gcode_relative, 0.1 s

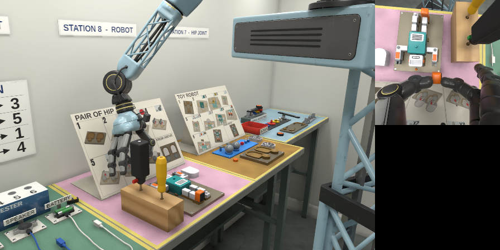R 564 324 106, -34 -14 -93, -42 91 2, 15, tips 0 -22 158, 30 94 177, 0 17 160, -30 94 176. Camera -384 599 510, 87 -42 -27, -43 -90 1

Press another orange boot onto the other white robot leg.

G91 G1 X0.2 Y-10.8 Z4.8 A-0.1 B0.8 C4.3 S0.7
